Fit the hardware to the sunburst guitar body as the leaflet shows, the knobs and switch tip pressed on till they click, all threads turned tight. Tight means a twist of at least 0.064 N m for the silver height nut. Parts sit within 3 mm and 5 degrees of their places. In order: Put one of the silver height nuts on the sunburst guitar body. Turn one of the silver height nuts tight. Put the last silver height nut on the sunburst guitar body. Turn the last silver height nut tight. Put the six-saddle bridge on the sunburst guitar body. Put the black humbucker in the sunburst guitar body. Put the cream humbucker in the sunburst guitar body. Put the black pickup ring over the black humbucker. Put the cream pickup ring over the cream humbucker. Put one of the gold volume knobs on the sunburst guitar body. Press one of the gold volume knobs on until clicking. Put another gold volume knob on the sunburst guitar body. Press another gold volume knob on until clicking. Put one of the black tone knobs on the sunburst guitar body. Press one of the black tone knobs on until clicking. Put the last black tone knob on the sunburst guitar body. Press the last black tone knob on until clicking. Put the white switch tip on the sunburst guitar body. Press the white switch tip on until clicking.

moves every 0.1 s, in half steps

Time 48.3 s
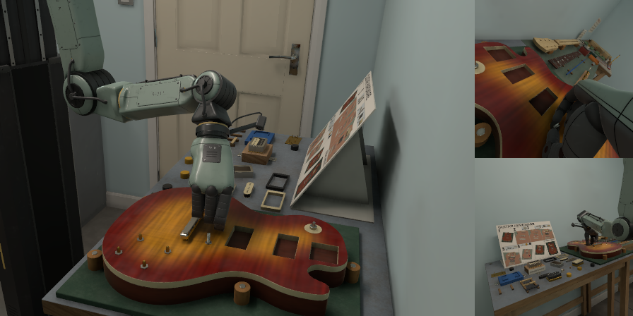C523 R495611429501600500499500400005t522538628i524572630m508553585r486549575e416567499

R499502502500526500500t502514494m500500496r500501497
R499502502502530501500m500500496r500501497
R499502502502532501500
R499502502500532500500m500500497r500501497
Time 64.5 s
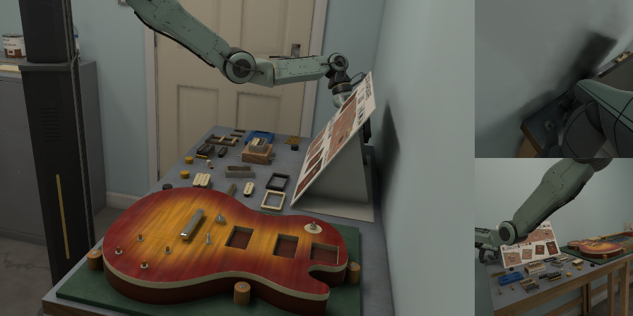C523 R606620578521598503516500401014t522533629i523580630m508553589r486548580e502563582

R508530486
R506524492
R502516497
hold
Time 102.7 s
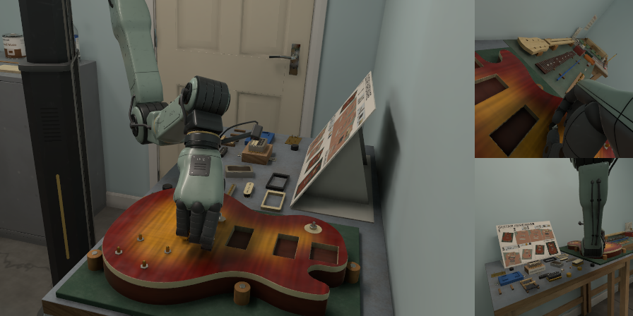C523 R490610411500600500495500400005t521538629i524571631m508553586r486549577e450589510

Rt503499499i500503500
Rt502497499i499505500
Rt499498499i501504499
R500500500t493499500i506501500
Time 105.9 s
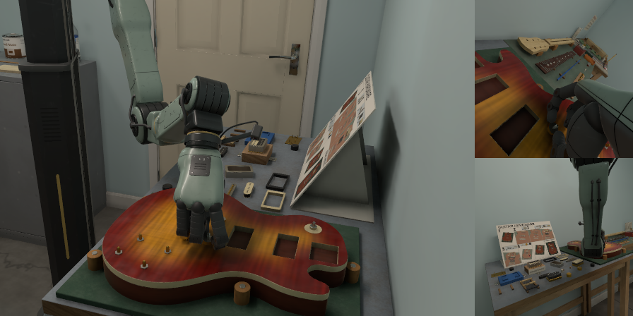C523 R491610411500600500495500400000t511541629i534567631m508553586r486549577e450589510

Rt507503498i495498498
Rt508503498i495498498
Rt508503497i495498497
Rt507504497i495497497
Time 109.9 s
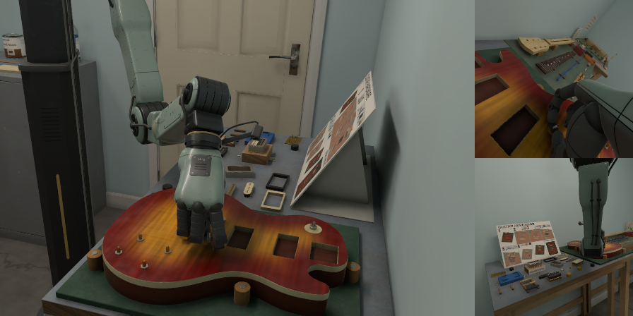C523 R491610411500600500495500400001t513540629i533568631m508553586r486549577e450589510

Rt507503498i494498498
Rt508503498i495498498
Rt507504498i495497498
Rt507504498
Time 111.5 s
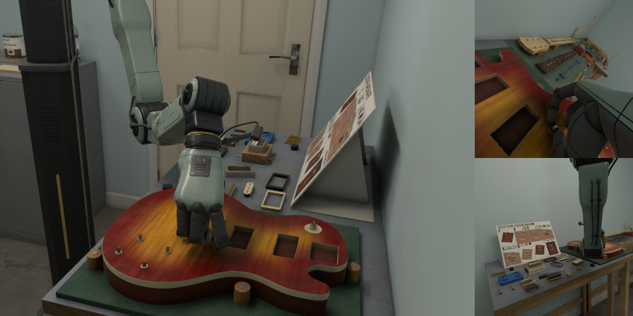C523 R491610411500600500495500400000t510541628i535566630m508553586r486549577e450589510

Rt505504499i497497499
hold
Rt506503498i496498498
Rt507502498i495498498
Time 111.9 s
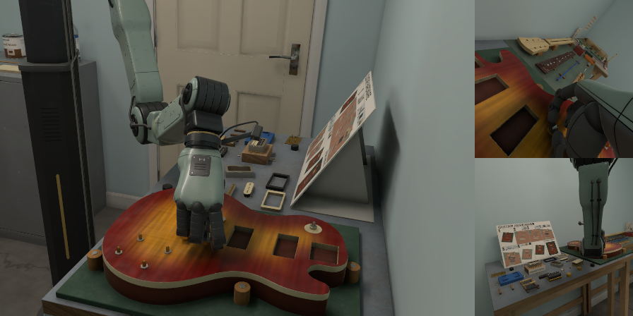C523 R491610411500600500495500400001t512541629i533567631m508553586r486549577e450589510

Rt508502498i494498498
Rt509503498i495497498
Rt509504498i496497498
hold
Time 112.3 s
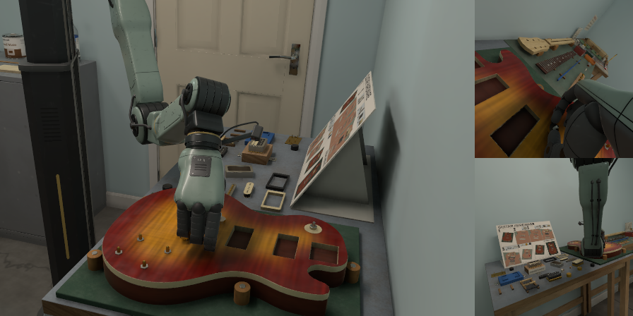C523 R491610411500600500496500400005t520538629i526571631m508553586r486549577e450589510

hold
Rt503502498i499499498
Rt503498499i499503499
Rt502497500i499505500
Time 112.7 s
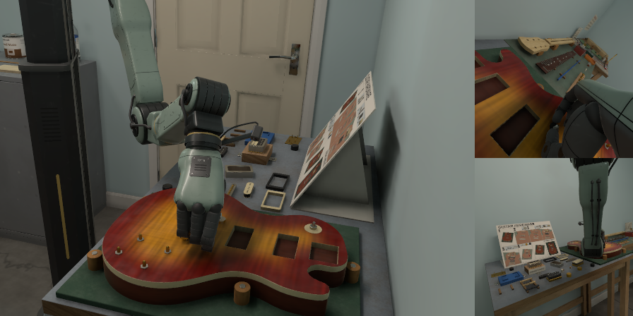C523 R491610411500600500496500400006t524538628i524572630m508553586r486549577e450589510

Rt501497500
Rt499498500
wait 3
Rt499500501i499502500m500499503r500499501
Ri500502499r500499502
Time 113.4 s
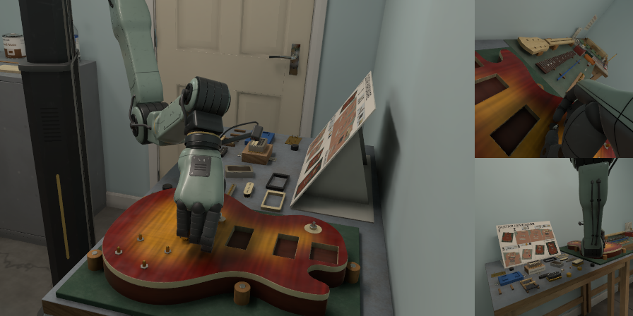C523 R491610411500600500495500400011t523535628i523576631m508553587r486549578e450589510

Ri500501499
R499502502
R497506500t500501500
R497506500t500504500i500496500
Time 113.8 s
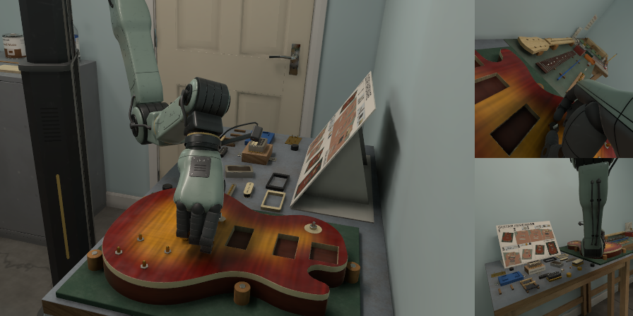C523 R491610411500600500495500400011t522535629i524578630m508552589r486548579e450589510

Rt500505500
Ri501495500
R500500500t500498500i501495500
Ri501495500
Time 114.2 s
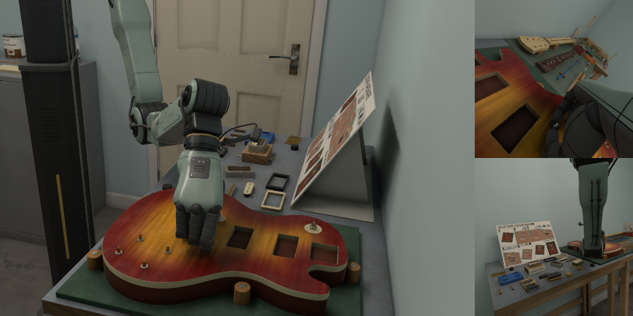C523 R490611411500600500495500400006t522538629i524573631m508552589r486548579e449589511

Rt500502498i500497498
Rt501509496i501493496m500500497r500500497
Rt501514494i502489493m500500496r500500496
R500500503500506500500i502488493
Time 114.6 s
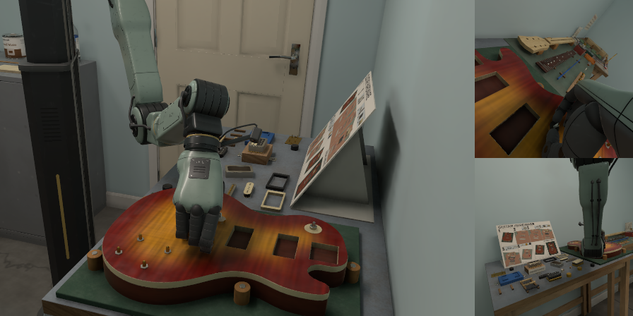C523 R490611411500600500495500400005t522538628i524572630m508552587r486548577e449589510

R500500500500518500500t502514494i503486493m500500496r500500497
R499500502500526500500t502514494m500500496r500500497
R499500502500530500500m500500496r500500497
R500500503500532500500m500500496r500501497
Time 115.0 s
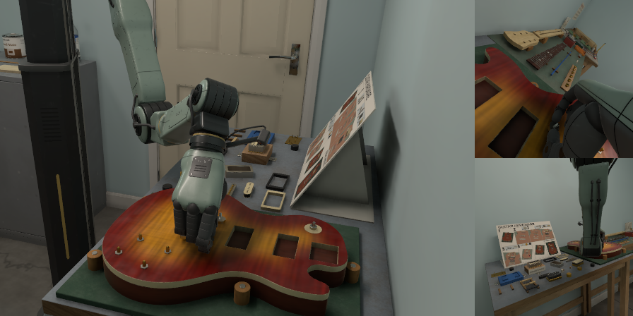C523 R490611411500600500478500402005t521538628i526572631m508553582r486548573e452588510

R500502503500532500500m500500496r500501497
R500502503500526500500
R499502502500520500500m500501497r500501497
R499502502502512501500
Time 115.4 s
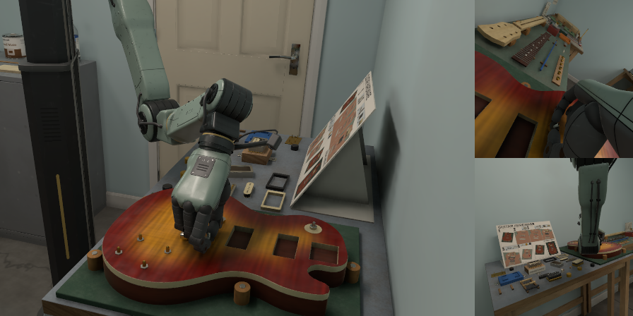C523 R490611411501600499459500409005t520539628i526572631m508553578r486550570e455586509

hold
Rt505514494m500501499r500502498
hold
R500500500
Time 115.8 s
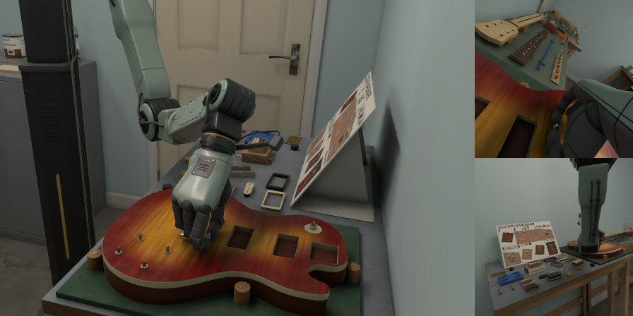C523 R490611412500600500457500410005t520539628i526572631m508554576r486552567e456586508

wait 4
Rt503507497i500492496
Rt499500500i500499500
Rt500499500i500501500
Rt500499500
Rt500499500i500502500
Rt500498500i500502500
Rt501494500i500506500m500500501r500500501
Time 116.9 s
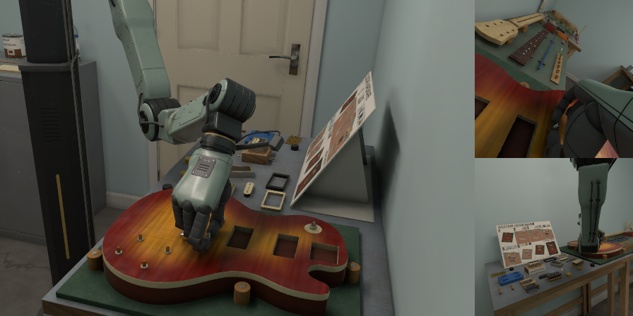C523 R490611412500600500457500410008t519537629i526574631m508554576r486552567e456586508

Rt502494500i499505500m500499506r500498505
Rt502498500i498504499m500500507r500499506
Rt502501500m500500507r500499506
R499494502i499500500m500500507r500499506
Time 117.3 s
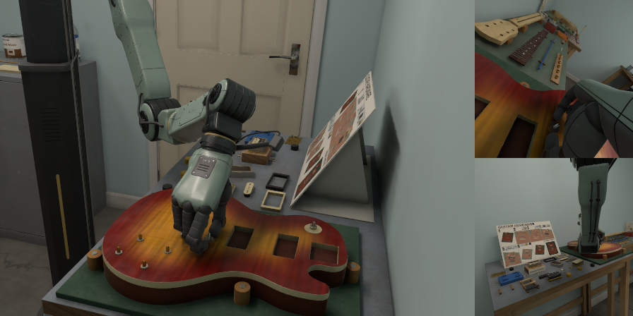C523 R490611411500600500457500410015t521533629i524579630m508554583r486551573e456586508

R500488503r500499506
R503478510497498498500m500499505r500498505
R504470522491492496500t501503499i500498499m500499502
R507470539483484493500t500501500i500499500m500499502
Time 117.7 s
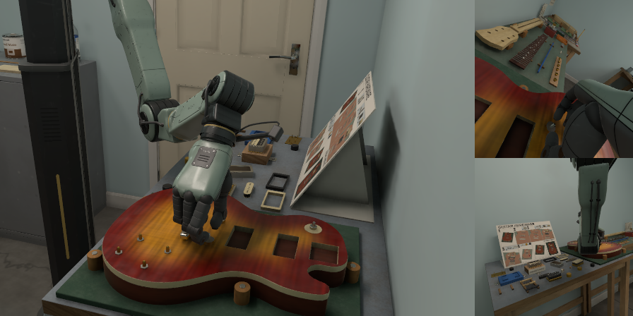C523 R491606414502600497460498408013t522534628i524578631m508553589r486548579e455587510

R508474557475478490500t500502500i500498499
R509482570471472489500t500504499i500495498m500500497r500500497
R510490576470464491500t500499500i499500500m499500500r500500501
R508496579473458493500t500500501i500501501r500500501
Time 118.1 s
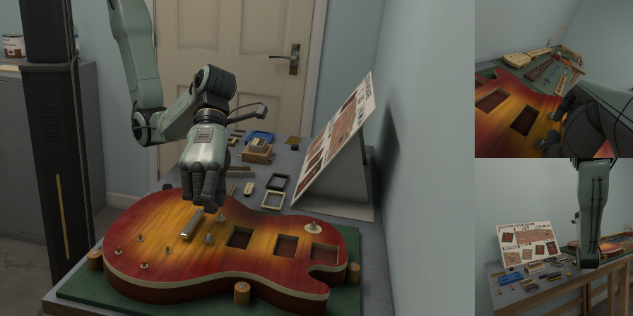C523 R494602427511597477480480404008t522537628i524575629m508552588r486548578e445598529

R509500585477452498500m500500502
R510500590482446504500
R511504591487442511500
R511508591491442513500
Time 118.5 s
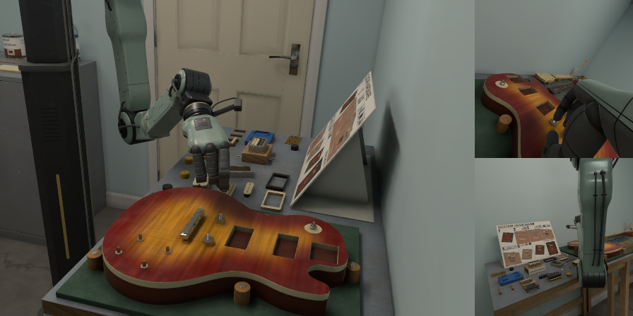C523 R496602446519594470519467408010t522536629i524577631m508552589r486548580e431604549

R511510589497442515500
R512512587503442517500
R511518584511444520500
R510522579517450524500
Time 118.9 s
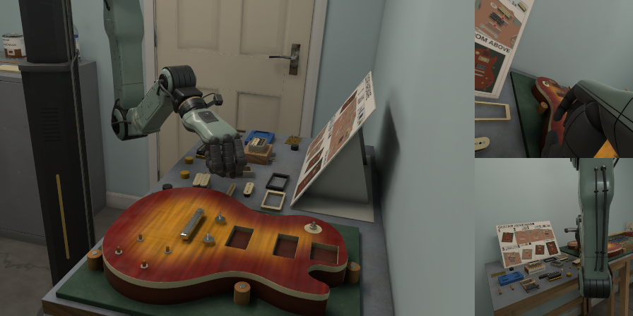C523 R499605466517596479560473425010t522536629i524577631m508552589r486548580e425605556

R511526571521456525500
R509532563523462523500
R507536549521472519500
R505538535514482515500
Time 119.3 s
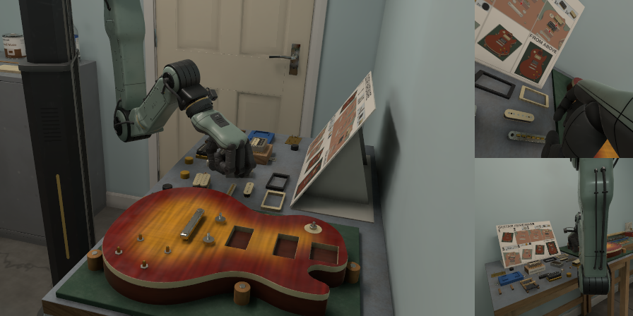C523 R500611481504600496581494442010t522536629i524577631m508552589r486548580e427605553

R502530518509492509500
R500522507505496503500
hold
R500504500
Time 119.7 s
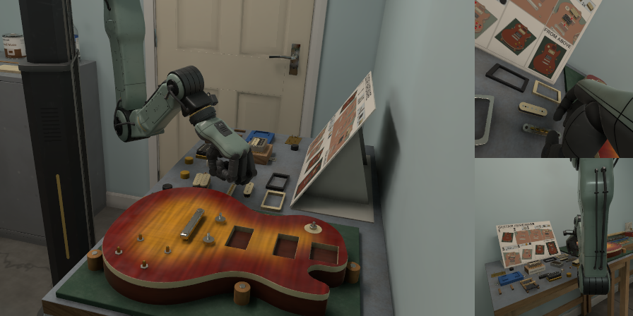C523 R500616484500600500584500446010t522536629i524577631m508552589r486548580e427605553

hold
hold
R500514500
R502530501
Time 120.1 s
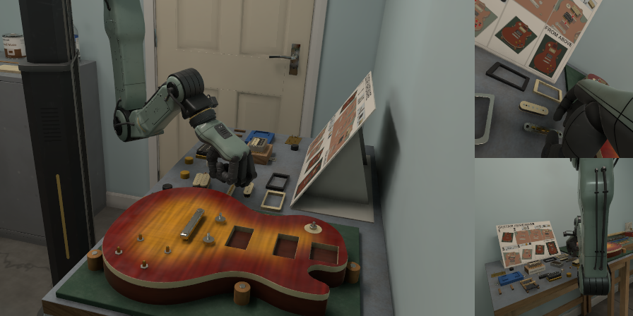C523 R500619484500600500584500446010t522536629i524577631m508552589r486548580e427605554

R502536501
R500534500
R500528500
R500518500
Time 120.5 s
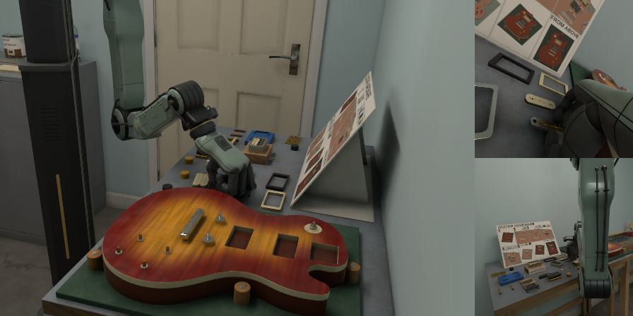C523 R500626484500600500584500446010t522536629i524577630m508552589r486548580e424605557

R500508500
hold
R500504500t500502500i500499501
Rt500505500i500496501
hold
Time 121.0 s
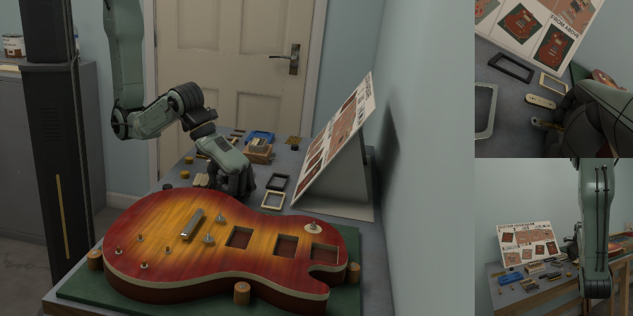C523 R500626483500600500584499446006t522539629i524575630m508552589r486548580e424605557

Ri500495501
Ri501495501
Rt500496499i500500501
Rt500500498i500498498m500500499r500500499
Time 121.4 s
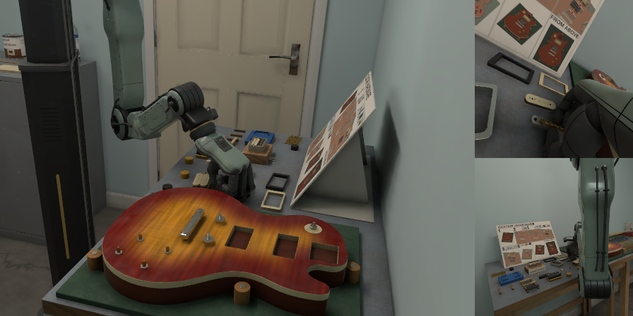C523 R501626483501600500584499446005t522538629i524572630m508552589r486548580e424605557

Rt501506496i501495496m500499496r500500496
Rt501510496i502490496
Rm500500496r500500496
Rm500500496r500500497
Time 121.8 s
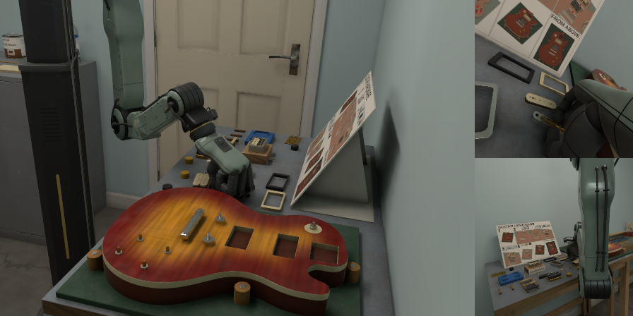C523 R500626483500600500584500446001t523541627i525570629m508552585r486548575e424605557

Rt500508497m500500496r500500497
Ri501491496m500500496r500501497
Rt500509497m500500496r500501497
R499496502
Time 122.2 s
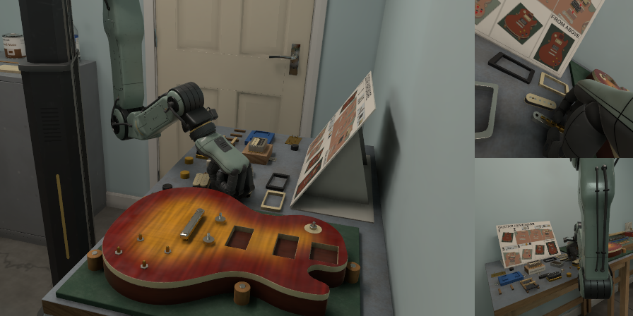C523 R500626484500600500584500446001t523541628i524570630m508552580r486549571e424605557

R497490500m500500497r500501497
R498484499
R500482500i502490495m500501498r500501497
R501478498
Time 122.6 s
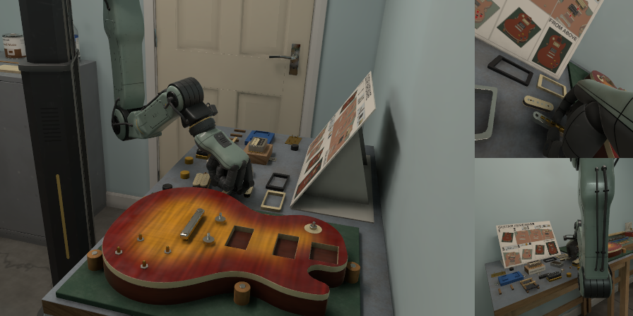C523 R500623484500600500584500446000t523541628i524570630m508552577r486550569e425605556

R500474493
R500458483m500501499r500501499
R499440470500496500500
R498428447500494500500
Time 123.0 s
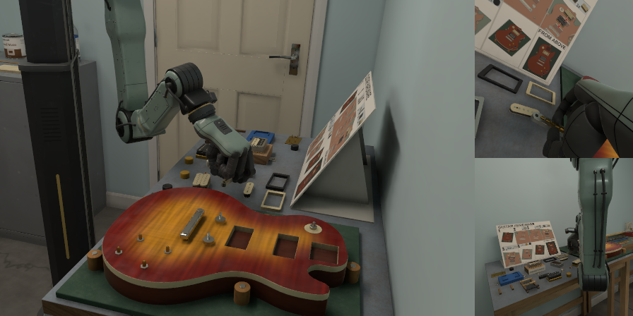C523 R500612478500600500585499447001t523541628i524570630m508554576r486551567e429604550

R498426427501492498500
R496432409501490498500
R493442397500490500500
R489458387500490500500
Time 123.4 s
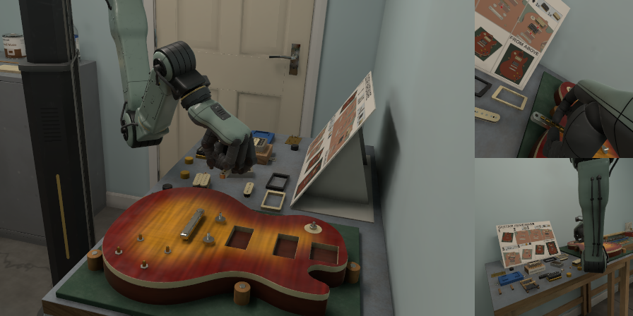C523 R499598457501600500589499454001t523541628i524570630m508554576r486551567e439599527

R489470384498490499500
R488484386498490499500
R488496389498490499500
R487510398498492499500
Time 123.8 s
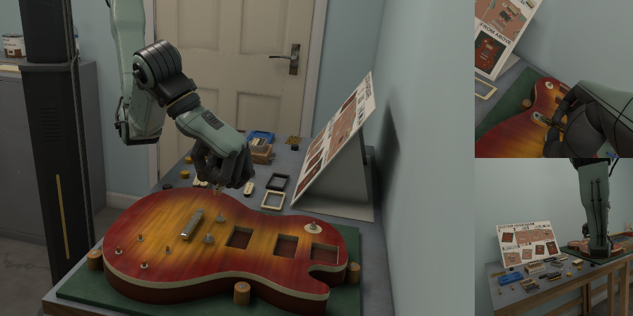C523 R496595435502600501592499460001t523541628i524570630m508554576r486551567e442589507

R488522413497494500500
R491532437
R493536458
R497530480497500498500
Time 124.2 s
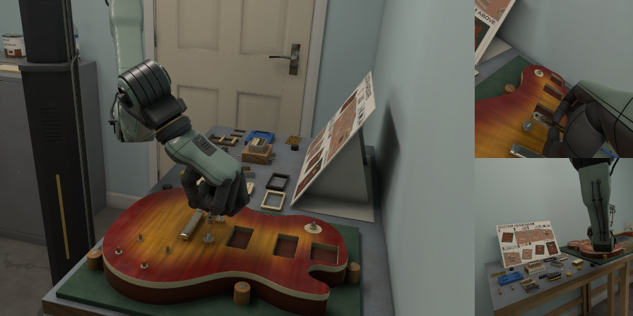C523 R493601419501600501593499463001t523541628i524570630m508554576r486551567e441584499

R499522494
R500512500
hold
hold
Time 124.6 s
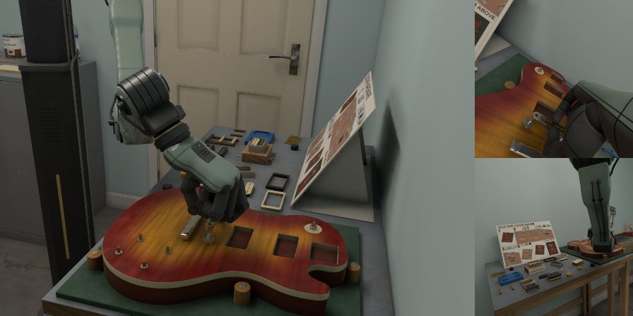C523 R493604419502600499593498463001t523541628i524570630m508554576r486551567e440585500

R500504500
R499508502
R500510503
R500510503502502501500
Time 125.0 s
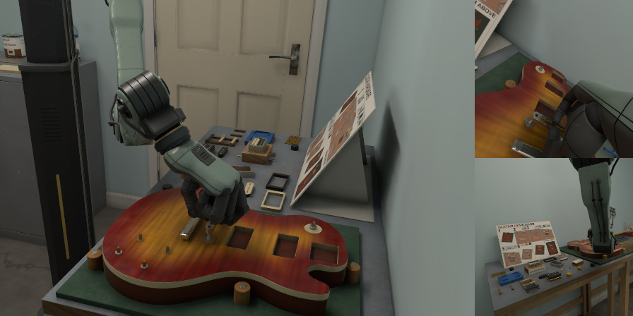C523 R493605419502600499593497463001t523541628i524570630m508554576r486551567e440585500

R499510502
R500508500
R500508500500500503500
R502506501502500504500
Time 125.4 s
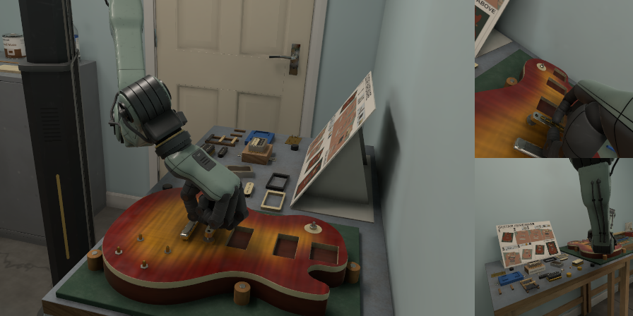C523 R493608419501600501593500463001t523541628i524570630m508554576r486551567e440586501

R502506501503500507500
R500506500503500510500
R502506501505500511500
R502504501505500511500
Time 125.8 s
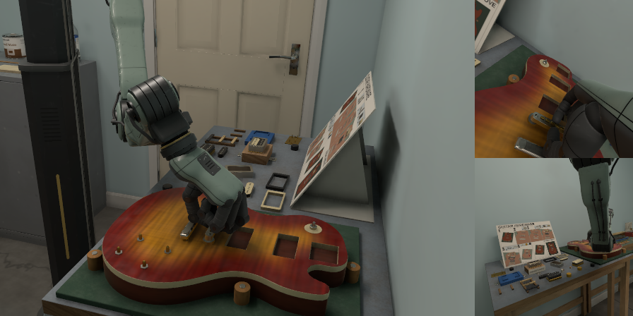C523 R493609419494600504593507463001t522541628i524569630m508554576r486551567e442584499

R502504501503500510500
R502506501503500507500
hold
R500504500500500503500
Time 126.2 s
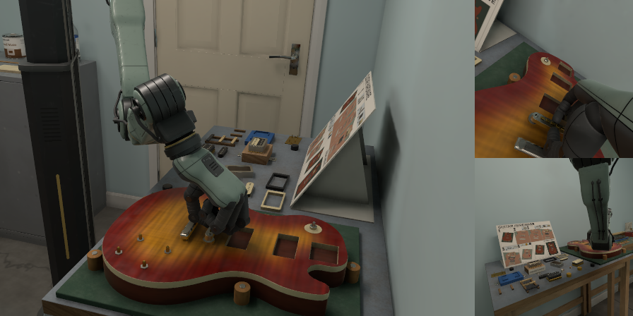C523 R493609419490599505592511463001t522541628i525569630m508554576r486551567e444583498

R500504500
hold
R500500500
hold
hold
hold
R500500500
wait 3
Rt501507498i502492496
Rt500503499i500497498
Rt500499500i499500500
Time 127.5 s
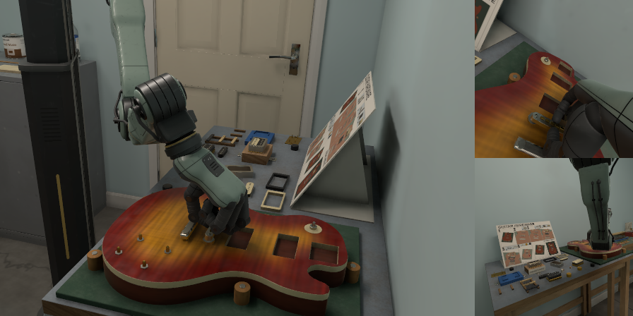C523 R493609419489599505592512463002t522541628i525570630m508554576r486551567e444582498

Ri500501500
Rt500499500i500501500
Rt500499500i500502500
Rt500497500i499503500
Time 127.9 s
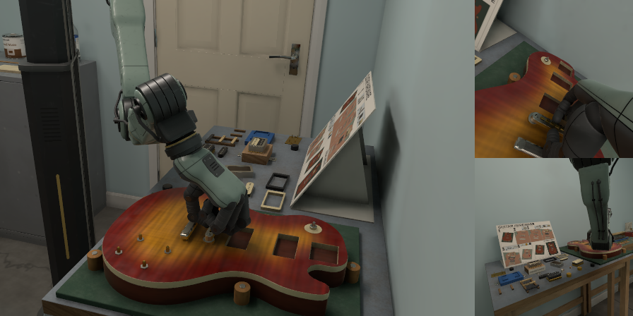C523 R493609419489599505592512463005t522539629i524571630m508554576r486551567e444582498

Rt500495500i499504500
Rt500497500i500504500m500500501r500499501
Rt500499500i500503500m500499506r500498506
Rt500501500m500498509r500499507
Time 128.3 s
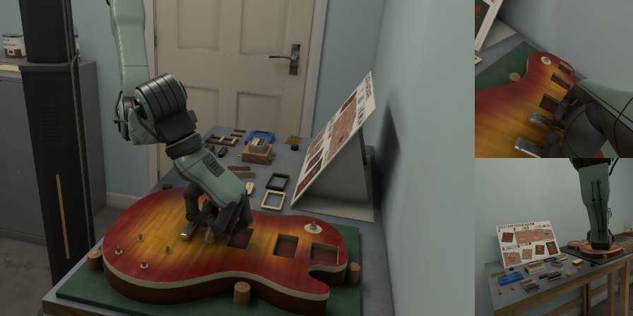C523 R493609419489599505592512463010t522536629i524576630m508553579r486550570e444582498

Rm500498509r500500508
Rm500500507r500499506
Rm500501505r500498505
hold
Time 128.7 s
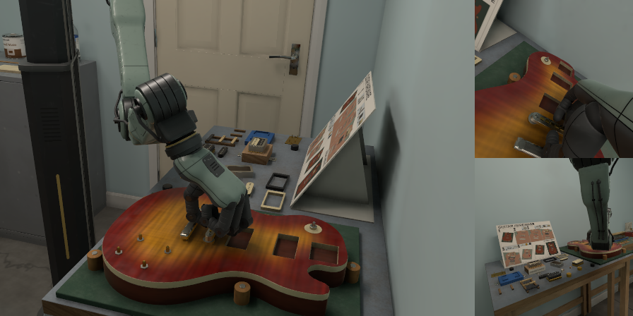C523 R493609419489599505592512463009t522536629i524576630m508552589r486548578e444582498

Rr500500502
R500494500
R500486503498500499500
R502470511493498493500
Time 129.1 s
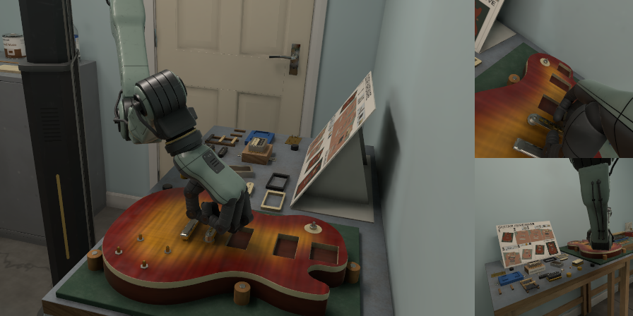C523 R493608419489599505592512463009t522536629i524576630m508553589r486549580e444582497

R505456521485498487500
R510452534475498480500
R514458546469498475500
R519462563468500472500
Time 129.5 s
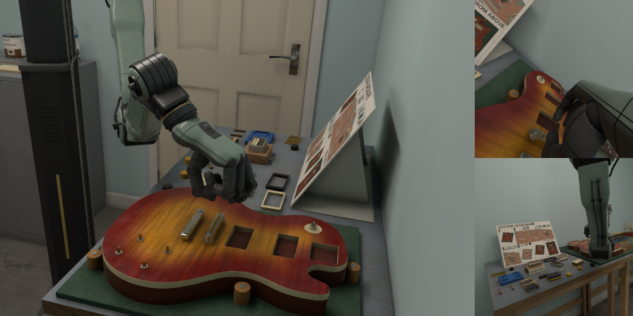C523 R496597427506598483593488464009t522536629i524576630m508553589r486549580e440590508

R528464581472500470500
R537468597479498475500
R546474608489498480500
R549482611499498487500
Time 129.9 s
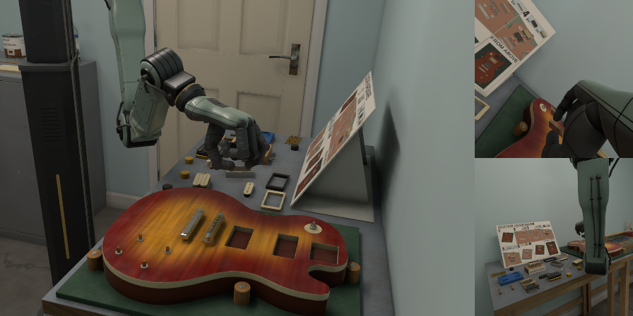C523 R506590448523593470589468468009t522536629i524576630m508553589r486549580e436600528

R549488611506498492500
R546492604510498493500
R542496596510498493500
R539496584506498495500
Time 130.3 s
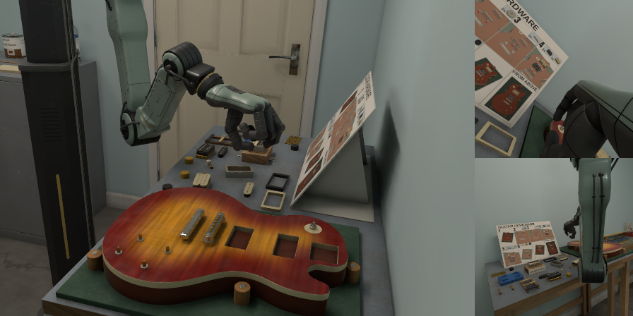C523 R516588471528593475588465467009t522536629i524576630m508553589r486549580e435603541

R532494569503496495500
R523494553501498496500
R514496532
R507496517501498498500
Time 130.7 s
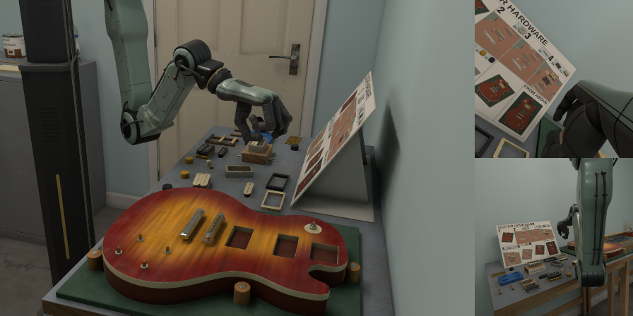C523 R521587480530592476587463467009t522536629i524576630m508553589r486549580e434604546

R503498507
hold
hold
R500496500
R500484500e500484500
